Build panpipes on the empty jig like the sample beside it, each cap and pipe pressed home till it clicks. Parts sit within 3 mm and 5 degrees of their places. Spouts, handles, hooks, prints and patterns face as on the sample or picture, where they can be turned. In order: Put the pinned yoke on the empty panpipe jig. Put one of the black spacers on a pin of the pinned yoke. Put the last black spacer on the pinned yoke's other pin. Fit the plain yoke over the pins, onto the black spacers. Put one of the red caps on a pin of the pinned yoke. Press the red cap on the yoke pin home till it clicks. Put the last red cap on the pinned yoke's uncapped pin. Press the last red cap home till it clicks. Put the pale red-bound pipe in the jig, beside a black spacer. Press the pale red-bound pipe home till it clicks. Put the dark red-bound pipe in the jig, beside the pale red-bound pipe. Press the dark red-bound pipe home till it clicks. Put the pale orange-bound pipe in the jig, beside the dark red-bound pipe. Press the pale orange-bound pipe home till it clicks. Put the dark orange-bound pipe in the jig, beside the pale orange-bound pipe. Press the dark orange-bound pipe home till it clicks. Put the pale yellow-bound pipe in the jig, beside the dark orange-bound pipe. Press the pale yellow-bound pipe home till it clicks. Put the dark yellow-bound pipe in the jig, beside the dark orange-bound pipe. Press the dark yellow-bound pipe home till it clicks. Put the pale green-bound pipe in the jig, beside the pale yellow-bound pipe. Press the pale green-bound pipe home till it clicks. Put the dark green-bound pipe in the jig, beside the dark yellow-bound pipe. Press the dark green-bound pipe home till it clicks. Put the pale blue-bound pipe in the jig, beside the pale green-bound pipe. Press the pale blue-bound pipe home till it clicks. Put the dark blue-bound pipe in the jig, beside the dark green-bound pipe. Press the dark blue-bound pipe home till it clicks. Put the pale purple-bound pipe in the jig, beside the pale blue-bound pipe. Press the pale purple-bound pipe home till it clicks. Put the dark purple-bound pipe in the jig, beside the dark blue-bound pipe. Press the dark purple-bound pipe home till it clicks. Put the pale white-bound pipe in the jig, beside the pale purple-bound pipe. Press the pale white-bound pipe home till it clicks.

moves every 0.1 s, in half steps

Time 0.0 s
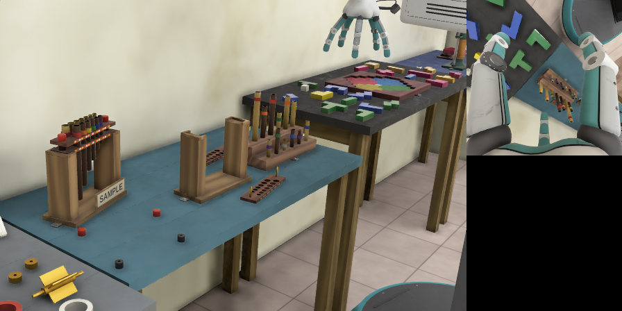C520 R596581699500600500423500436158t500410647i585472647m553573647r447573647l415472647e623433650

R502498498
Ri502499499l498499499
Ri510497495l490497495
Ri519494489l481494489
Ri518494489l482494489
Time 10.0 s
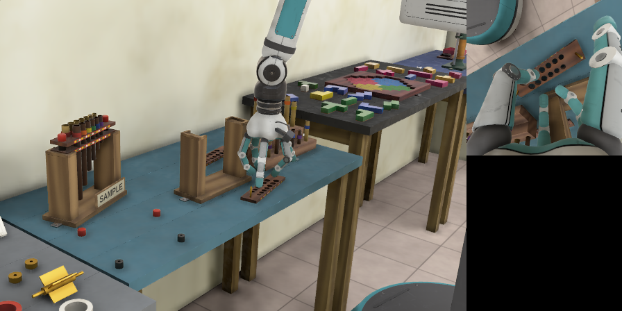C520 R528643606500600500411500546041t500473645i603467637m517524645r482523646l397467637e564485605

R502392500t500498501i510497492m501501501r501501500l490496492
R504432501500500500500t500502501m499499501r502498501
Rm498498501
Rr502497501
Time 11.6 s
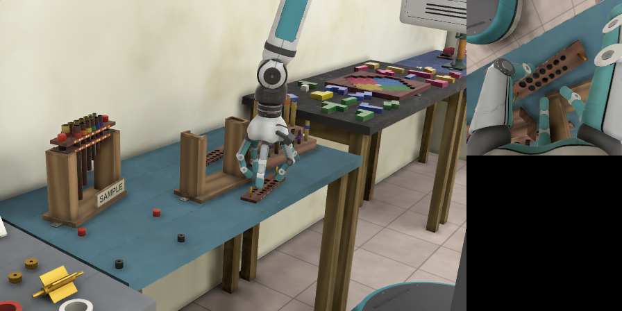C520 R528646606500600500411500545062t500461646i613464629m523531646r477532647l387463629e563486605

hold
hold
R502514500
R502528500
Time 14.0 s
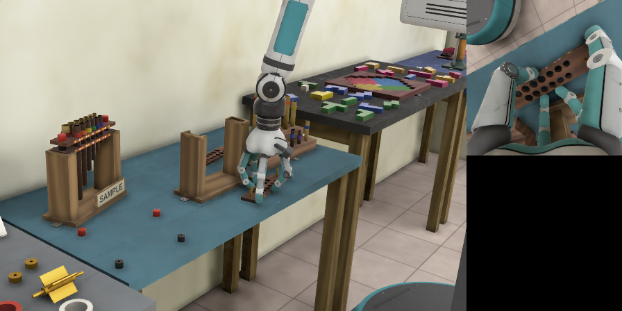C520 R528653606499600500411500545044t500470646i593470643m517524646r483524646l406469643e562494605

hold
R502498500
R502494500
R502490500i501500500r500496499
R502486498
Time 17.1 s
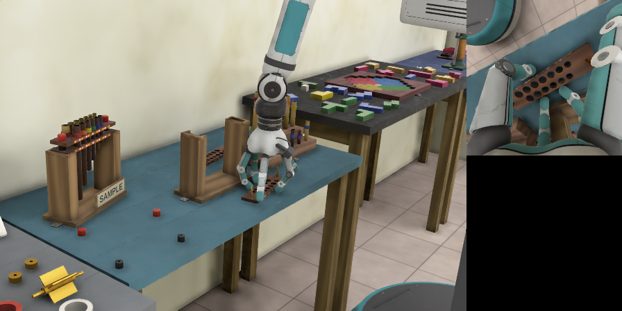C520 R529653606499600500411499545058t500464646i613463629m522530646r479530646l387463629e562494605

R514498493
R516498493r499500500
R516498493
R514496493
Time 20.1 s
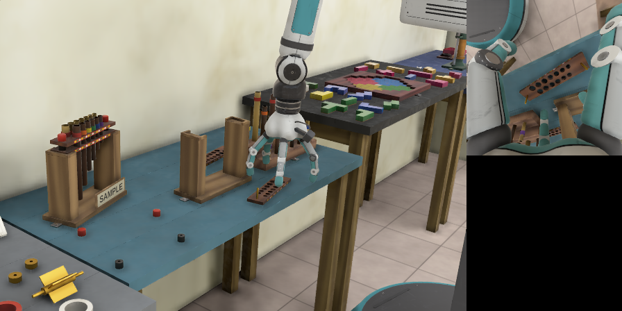C520 R539641601500600500411500545138t500424647i613463629m545562647r455562647l387463629e565480601

Rt500506500m493491500r507491500
Rt500505500m493491500r507491500
Rt500505500m493491500r507491500
Rt500506500m497496500r503496500
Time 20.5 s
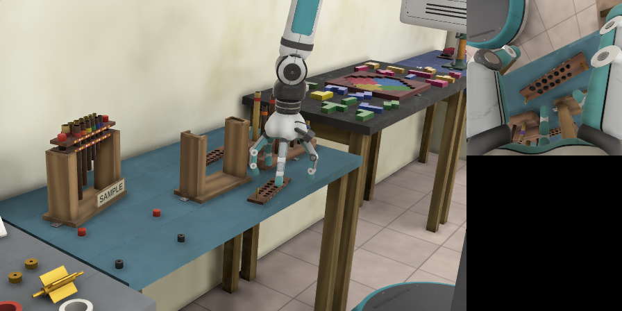C520 R539641601500600500411500545116t500431647i613463629m538552647r463552647l387463629e565480601

Rt500507500m497496500r503496500
Rt500508500
Rt500499500m497496500r503496500l501500501
Rt500497500m499499500r500499500l500500499
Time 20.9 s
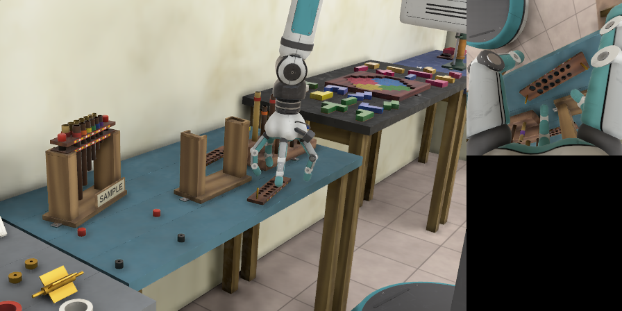C520 R539641601500600500411500545107t500436647i613463629m535549647r465549647l388463630e565480601

Rt500499500
Rt500501500m500499500r500499500
Rt500506500i499501501m498497500r502497500l499500499
Rt500502500i500500499m499499500r501499500l497499497
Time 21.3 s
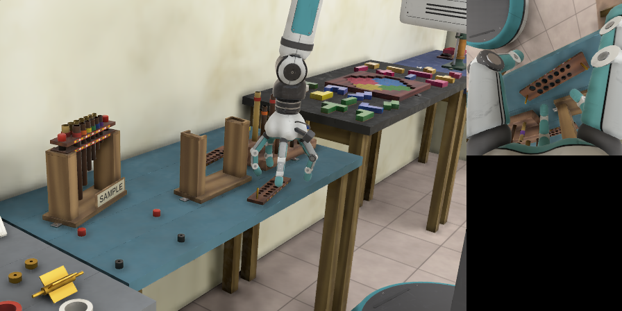C520 R539641601500600500411500545104t500437647i612464630m534547647r465547647l391465633e565480601

R500500500t500505500i501500499m497497500r503497500
R500502502t500506500m496495500r504495500
R498502502t500509500m494492500r506492500
R495504503t500511500m493490500r507491500
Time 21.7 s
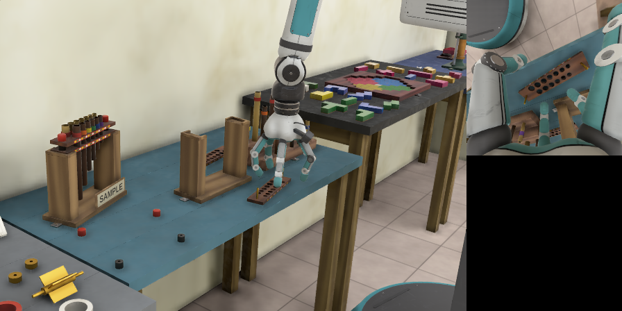C520 R538642602500600500411500545090t500445647i613463629m530542647r470542647l391465632e564480601

R495506503t500511500m493490497r507490497
R493506505t500512497m493490493r507490493
R492508506t500512493m494491490r506491490
R492510506t500511490m497496494r503495494
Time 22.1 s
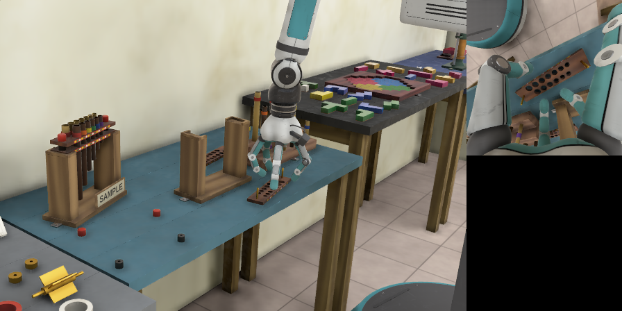C520 R536644603500600500411500545060t500460642i613463629m521530639r478530639l391465632e564483602

R490510506t500505494m499498496r502498496
R491508504t500503498m500499500r501500500
R493508505t500502501i497501503m498498499r502498499l498499498
R493508505t500500501i499500500m500500499r500500499l497499497
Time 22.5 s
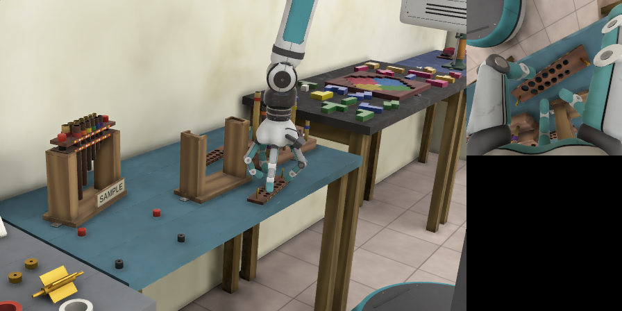C520 R534646604500600500411500545054t500465639i612464630m520528637r480529637l391464633e563486603

R493508505m499500499r500499499
R493506505t500499499m501501500r499500500
R497504503t500500498
R498504502i500500501
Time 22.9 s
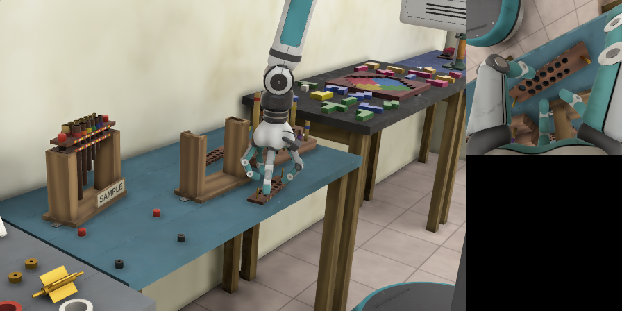C520 R532648605500600500411500545055t500464638i612463629m521529637r479528637l391464633e563488604

R498502502i501500500
hold
hold
hold
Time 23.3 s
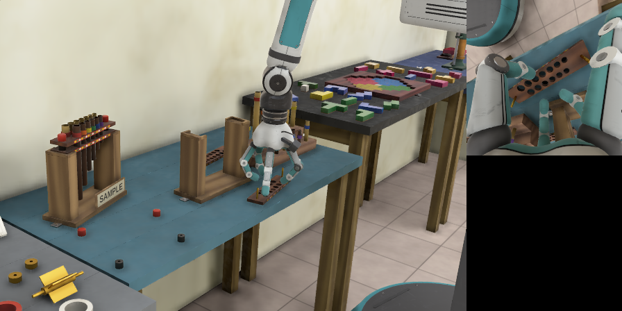C520 R532649605500600500411500545055t500464637i612464630m521529637r479528637l391464633e563489604

R502502500t500501500m499499500r501500500
R502510500t500504499i499500501m498497499r502498499l498499498
R502516498t500501499i501500499m500499500r501500500l496499497
R502518498t500502499i500500499m499498499r501498499l498499498
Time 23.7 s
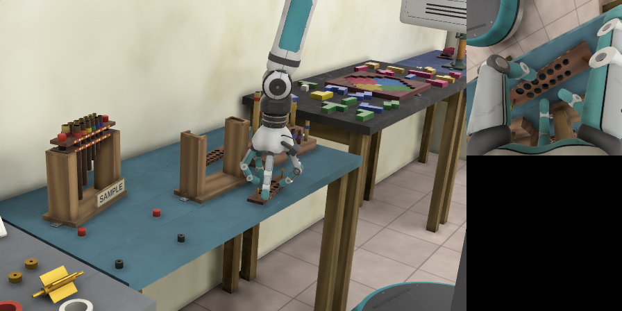C520 R532651605500600500411500545052t500466636i611464631m520527636r480528636l390464631e563491604

R502518500t500502499i497501502m499498499r501498499l501501501
R502518500i495501504l505502505
R502516500t500502499i496501503m499499499l506502505
R500510500t500498499i509497492m501502499r499501499l497499497
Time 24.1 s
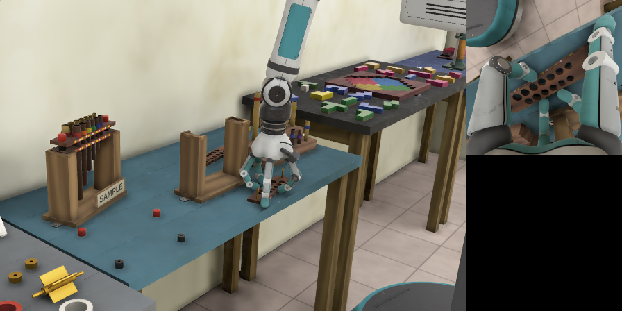C520 R532655605500600500411500545048t500469635i603466638m519526635r481526636l395466636e562495604

R502506498l496499497
R504504499i510497491l494498495
Ri504499496
Rl497499497
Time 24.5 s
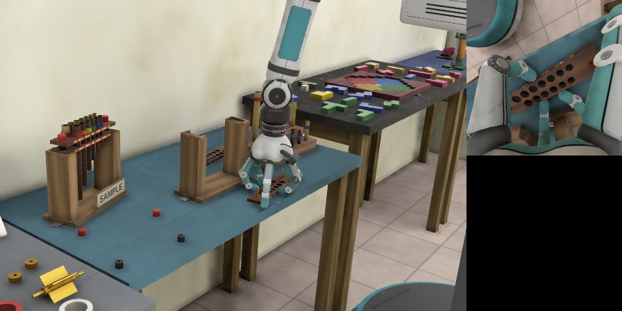C520 R532656605500600500411500545051t500467634i613463629m520527634r480527634l389464631e562496604

Rr499501501
Rl498499498
Rm500500501l497499497
hold
Rt500502499m499498499r501499499l499499498
R502500500t500505498m497496498r503496498
R502502500
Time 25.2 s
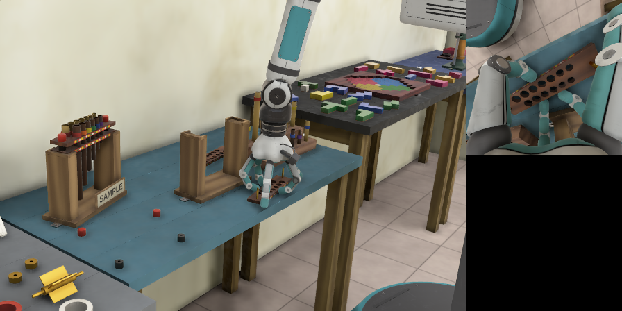C520 R532656605500600500411500545048t500468633i613463629m519526634r481526634l390464632e562496604

hold
R500500498t500499500i499500501m500501500r499500500
Rt500501500i495501504m500499500r500499500l499500499
R502498500i494502505l500501500
Rt500503499i494502505m500498499r501499499l501501501
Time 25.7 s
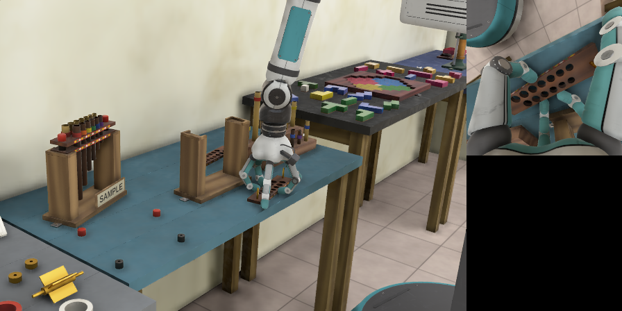C520 R532657605500600500411500545046t500469633i609464632m518525633r482525633l393465634e562496604

Rt500503498i495502504r501498498l501501501
Ri495502504l501500501
hold
Ri495502504
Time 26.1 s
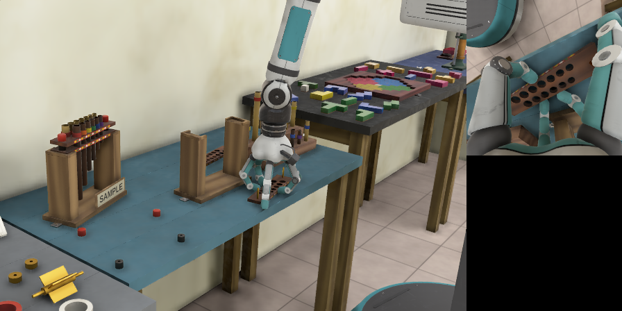C520 R532657605500600500411500545045t500470633i606466635m518525633r482525632l393465635e562496604

R502496500
R502494500
R502490500t500502499i495502504r500498500
R502486500
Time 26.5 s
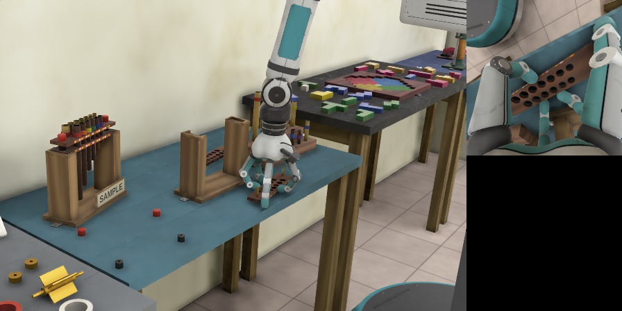C520 R532656605500600500411500545045t500470632i602467638m518525633r482525632l394465635e562495604

R502482500
R502478498
R502474498
R502476500
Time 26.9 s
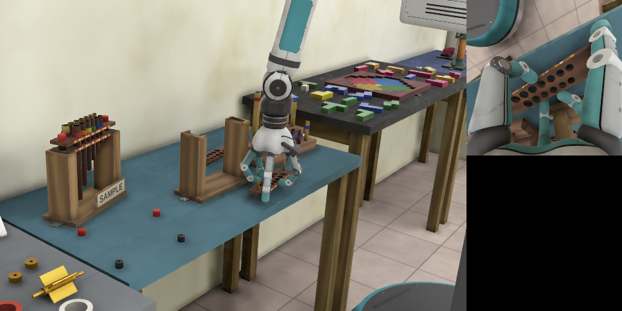C520 R532651605500600500411500545045t500469633i600468640m518525633r482525633l394465635e562491604

R502486500
R502494500
hold
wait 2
R502496498
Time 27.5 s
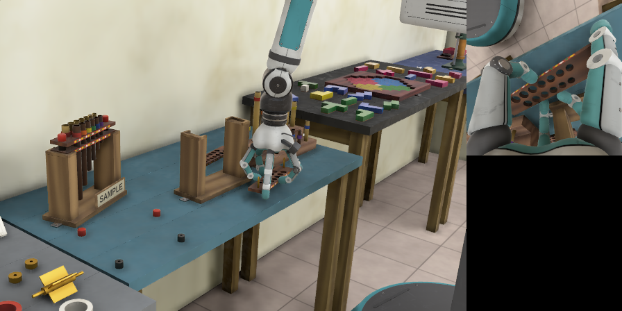C520 R532650605500600500411500545045t500469633i600468640m518525633r482525633l394465635e563490604

R502494498i500500499
R502494500i501499499
R502494500
hold
